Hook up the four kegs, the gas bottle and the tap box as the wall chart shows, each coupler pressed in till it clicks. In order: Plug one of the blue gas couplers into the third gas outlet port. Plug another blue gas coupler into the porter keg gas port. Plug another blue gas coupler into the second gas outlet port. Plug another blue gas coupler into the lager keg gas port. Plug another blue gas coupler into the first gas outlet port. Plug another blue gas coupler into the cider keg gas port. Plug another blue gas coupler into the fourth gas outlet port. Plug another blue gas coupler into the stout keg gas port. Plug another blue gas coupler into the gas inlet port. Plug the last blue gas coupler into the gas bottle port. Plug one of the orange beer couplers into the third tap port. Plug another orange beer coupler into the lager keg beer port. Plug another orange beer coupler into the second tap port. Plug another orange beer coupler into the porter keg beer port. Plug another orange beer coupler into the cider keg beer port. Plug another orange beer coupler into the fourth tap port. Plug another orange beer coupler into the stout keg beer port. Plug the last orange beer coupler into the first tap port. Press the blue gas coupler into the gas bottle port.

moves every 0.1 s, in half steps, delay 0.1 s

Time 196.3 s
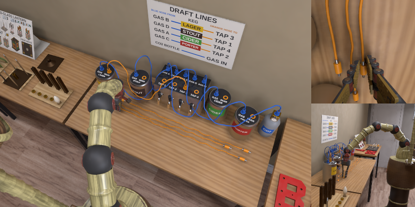C558 R418858466486599507457500410017e431718383

R497468487
R489438473
R475418444
R463422411
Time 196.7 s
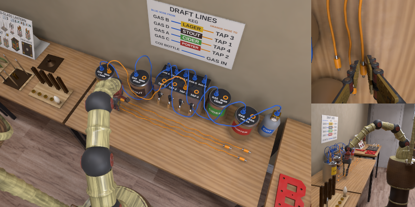C558 R416850463486599508456501410017e430712380

R459428392
R460428386496496497500
R469420390493488486500
R480406400487480475500
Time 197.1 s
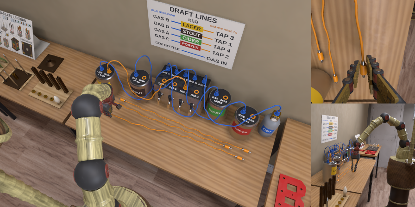C558 R408835441488599508458502409017e426693365

R498388420483472464500
R515378438481468453500
R531376457484464448500
R542380474489462445500
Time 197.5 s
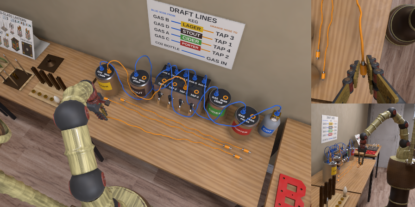C558 R408812425515599498479502402017e420678349

R553386488493462443500
R561390500497464442500
R571400510499464443500
R580406518505462444500
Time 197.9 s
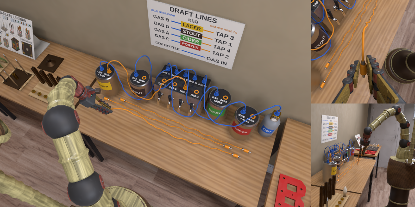C558 R421787425555583506510500401017e415671338

R590416527509462445500
R601422535513460446500
R611432545517460446500
R616440552521460449500
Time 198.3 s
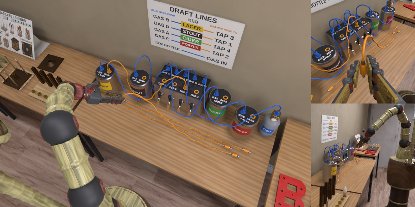C558 R439773431575561527535499406017e417668334

R621450557524462454500
R623458560524464460500
R622470562523464466500
R622478564521466469500
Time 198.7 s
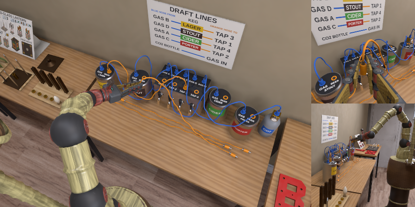C558 R464764444578531555558499418017e424669332

R621490568517472479500
R616504571513476488500
R608532569507484493500
R597560563
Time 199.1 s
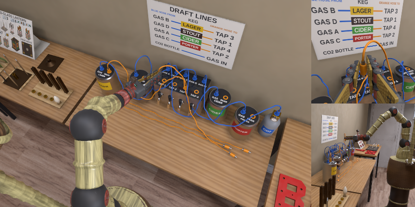C558 R488763459569515571572499430017e436674338

R572592549
R547614532
R524618513
R513606505
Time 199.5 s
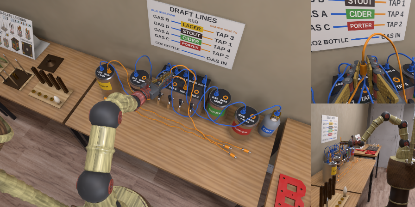C558 R502784469568514572573499431017e444688354

R513576507
R520548514
R526520522
R528506522
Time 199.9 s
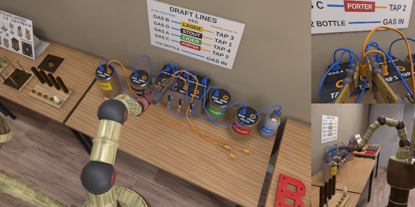C558 R505799472568514572573499432017e448702364

R520500514
hold
hold
hold
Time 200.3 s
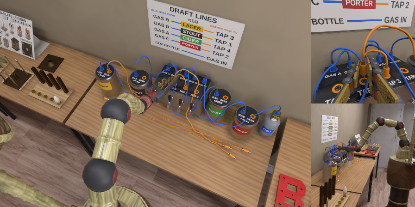C558 R508799475568514572573499432017e449703365

hold
R503504496498502502500
R503512496495502503500
R502516498
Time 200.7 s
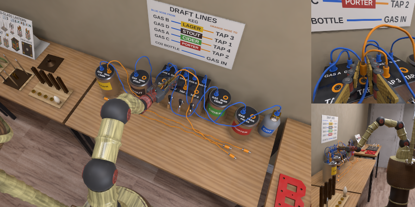C558 R508800474568515572572498431017e449703366

R500514498500500502500
R501514496
R501516494500500502500
R499522494497500504500
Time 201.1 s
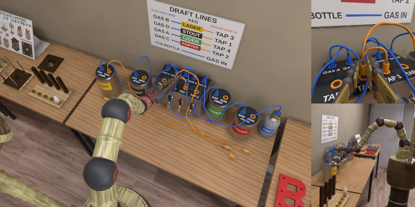C558 R508803475568516571572499431017e450705367

R498530491495500503500
R498534489493500505500
R498538489
R498538487
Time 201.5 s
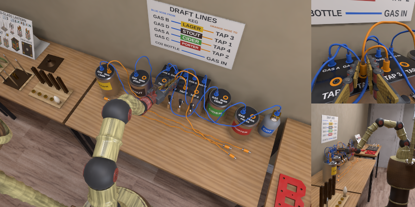C558 R508805475568516571572499431017e450707368

R498534489
R500522492495500505500
R501510496497500504500
R501506496
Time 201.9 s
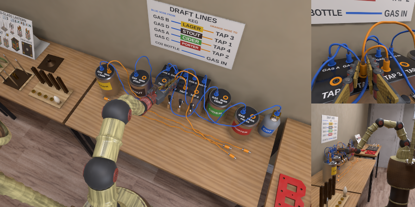C558 R508805475569515571572498431017e450708369

hold
hold
R499510494
R500516492497498505500
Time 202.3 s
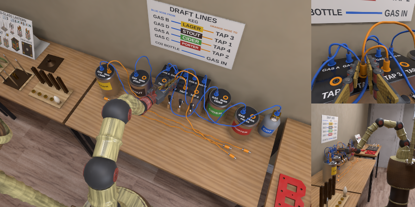C558 R508805475569516571572498431017e450707368

R498526489
R498536487494500507500
R498538489
R498536489
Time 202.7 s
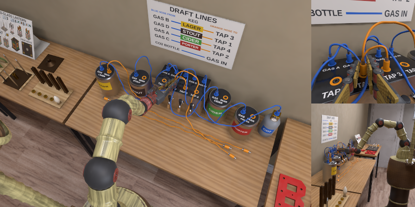C558 R508805474568515571572498431017e450708368

R499522494494500507500
R501510496497500505500
R501508496
hold
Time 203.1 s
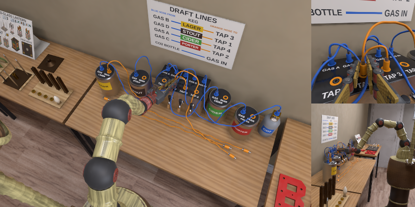C558 R508805475569516571572498431017e450708368

R501508496
hold
R501506496
R501494496
R501482496
R501472496
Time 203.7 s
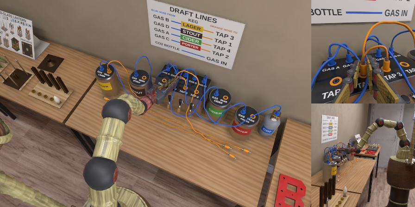C558 R508805475568517571572498431017e450707368

R499468496
R499470496
R500478498
R502486498
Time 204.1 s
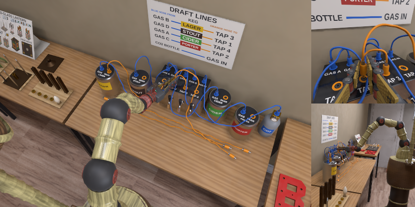C558 R507800474568517571572499431017e449702365

hold
R502496498
hold
R500496498502500498500
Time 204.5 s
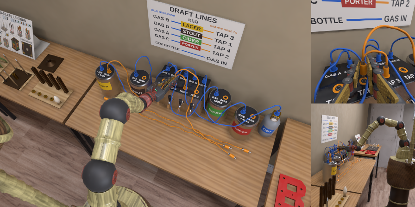C558 R508799475568517571572499431017e449701365

R494492507505500497500
R489490516505500495500
R486494518505500495500
R487504514
